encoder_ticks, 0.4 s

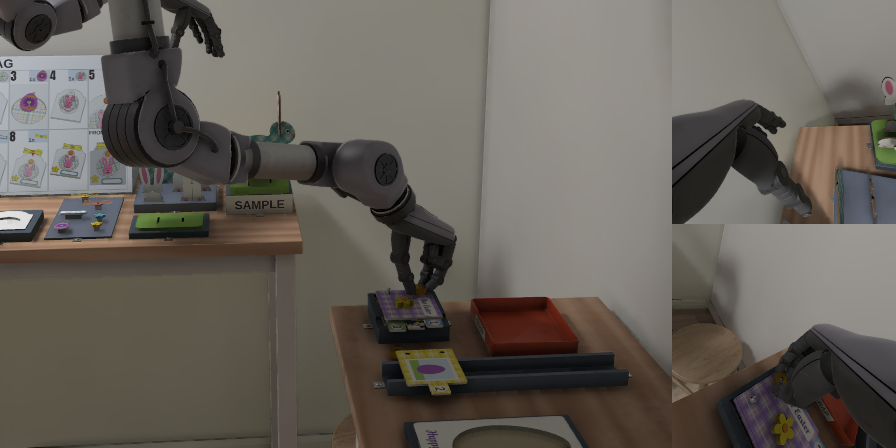R joints -8 10 86 3 -41 11, 420 -356 49, 0 -1 -100, 99 -13 0, 12, tips 15 34 124, 22 61 125, 5 60 124, -12 43 56, -28 40 51. L joints 23 23 88 24 -74 -1, 592 425 282, 0 0 -100, -100 0 0, 96, tips 15 12 123, 26 -105 124, 5 -106 125, -16 -106 122, -40 -102 103. Torso joints 731. Base. Camera -656 -1325 609, 65 69 -31, 73 -68 0
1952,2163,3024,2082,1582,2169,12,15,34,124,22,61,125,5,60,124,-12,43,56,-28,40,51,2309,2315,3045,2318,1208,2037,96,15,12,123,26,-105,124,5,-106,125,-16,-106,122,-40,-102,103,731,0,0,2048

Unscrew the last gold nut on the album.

2024,2298,2984,2629,1419,1444,0,18,54,116,21,50,122,5,52,120,-12,43,56,-27,39,51,2309,2314,3045,2317,1209,2037,96,15,12,123,26,-105,124,5,-106,125,-16,-106,122,-40,-102,103,731,0,0,2048
